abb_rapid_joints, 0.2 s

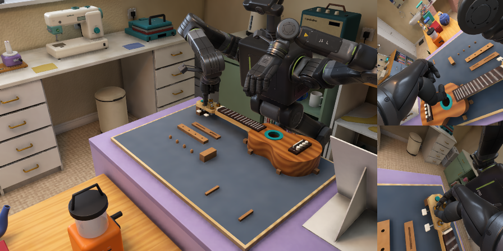R joints 129 -3 -111 72 -45 116 17, 427 -12 89, 0 -1 -100, -64 -77 0, 2, tips 15 35 124, 17 58 126, 7 45 63, -10 43 56, -22 41 51. L joints 150 60 -103 119 95 -85 59, 434 236 203, 0 -1 -100, -100 0 0, 10, tips 17 -29 106, 17 -65 108, 6 -43 74, -10 -40 66, -21 -39 59. Torso joints 166. Base. Camera 1245 870 686, -55 -66 -51, -77 64 -1
T_ROB_R: MoveAbsJ [128.8,-2.7,-111.4,71.7,-45.3,115.6,17.2], vmax, fine, tool0;
T_ROB_R: g_MoveTo 1.7;
T_ROB_R: Set_thumb [14.9,34.8,124.2];
T_ROB_R: Set_index [16.8,57.9,125.5];
T_ROB_R: Set_middle [6.7,45.1,62.5];
T_ROB_R: Set_ring [-10.1,42.5,55.8];
T_ROB_R: Set_little [-21.8,41.3,51.2];
T_ROB_L: MoveAbsJ [150.1,59.9,-103.2,119.1,94.5,-84.9,58.5], vmax, fine, tool0;
T_ROB_L: g_MoveTo 10.1;
T_ROB_L: Set_thumb [17.3,-28.9,106.3];
T_ROB_L: Set_index [17.5,-64.6,108.0];
T_ROB_L: Set_middle [6.3,-43.4,74.2];
T_ROB_L: Set_ring [-9.9,-40.2,66.0];
T_ROB_L: Set_little [-21.1,-38.8,59.5];
Set_torso [165.6];
Set_base [0.0,0.0,0.0];

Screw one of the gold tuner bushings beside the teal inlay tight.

T_ROB_R: MoveAbsJ [128.5,1.1,-115.8,67.9,-30.3,108.5,41.2], vmax, fine, tool0;
T_ROB_R: g_MoveTo 0.0;
T_ROB_R: Set_thumb [18.2,49.7,119.1];
T_ROB_R: Set_index [18.4,44.6,120.7];
T_ROB_R: Set_middle [6.7,45.1,62.4];
T_ROB_R: Set_ring [-10.6,42.0,56.3];
T_ROB_R: Set_little [-21.4,41.3,51.2];
T_ROB_L: MoveAbsJ [150.0,59.9,-103.3,119.2,94.4,-84.8,58.6], vmax, fine, tool0;
T_ROB_L: Set_thumb [17.3,-29.0,106.3];
T_ROB_L: Set_index [17.2,-65.1,107.8];
T_ROB_L: Set_middle [6.3,-43.6,74.5];
T_ROB_L: Set_ring [-9.9,-40.2,66.2];
T_ROB_L: Set_little [-21.6,-38.8,59.5];
Set_base [0.2,0.0,0.0];
